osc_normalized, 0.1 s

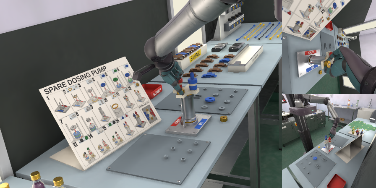R 491 54 963, -37 -32 -87, 65 -76 0, 11, tips 16 28 124, 16 65 125, 7 44 70, -10 40 62, -21 40 56. Base. Camera -12 1119 1369, 50 -80 -32, -86 -49 -13

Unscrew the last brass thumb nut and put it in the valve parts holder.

[-0.007, -0.001, 0.000, 0.004, 0.001, 0.253, 1.00, 0.000, 0.000, 0.000, 0.000, 0.000, 0.000, 0.000, 0.000, -0.010, 0.000, 0.000, -0.010, 0.000, 0.000, 0.000, 0.000, 0.000, 0.000]
